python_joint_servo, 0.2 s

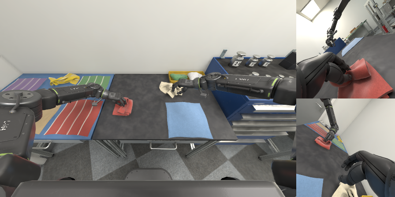R joints 101 54 -126 91 -9 27 90, 559 -175 931, 15 34 -93, 40 84 37, 20, tips 13 23 105, 20 56 106, 5 55 105, -8 34 55, -18 33 50. L joints 81 43 -117 68 -9 58 67, 523 168 839, -2 -41 -91, 5 91 -41, 4, tips 12 -28 105, 20 -44 106, 5 -46 106, -8 -36 47, -18 -35 43. Torso joints 711. Base. Head 0 50. Camera 131 0 1377, 64 0 -77, 0 -100 0
right.servo_j([1.756, 0.938, -2.199, 1.595, -0.154, 0.473, 1.573])
right.gripper.move(0.020)
right.move_thumb(0.013, 0.023, 0.105)
right.move_index(0.020, 0.056, 0.106)
right.move_middle(0.005, 0.055, 0.105)
right.move_ring(-0.008, 0.034, 0.055)
right.move_little(-0.018, 0.033, 0.050)
left.servo_j([1.412, 0.759, -2.041, 1.192, -0.162, 1.005, 1.168])
left.gripper.move(0.004)
left.move_thumb(0.012, -0.028, 0.105)
left.move_index(0.020, -0.044, 0.106)
left.move_middle(0.005, -0.046, 0.106)
left.move_ring(-0.008, -0.036, 0.047)
left.move_little(-0.018, -0.035, 0.043)
torso.move(0.711)
base.move(0.000, 0.000, 0.000)
head.move(-0.001, 0.874)

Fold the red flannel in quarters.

right.move_middle(0.006, 0.056, 0.105)
right.move_little(-0.017, 0.033, 0.050)
left.servo_j([1.431, 0.759, -2.060, 1.211, -0.187, 0.977, 1.185])
left.gripper.move(0.000)
left.move_thumb(0.013, -0.030, 0.103)
left.move_index(0.019, -0.049, 0.105)
left.move_middle(0.006, -0.051, 0.105)
left.move_ring(-0.008, -0.034, 0.052)
left.move_little(-0.018, -0.034, 0.045)
head.move(0.001, 0.874)
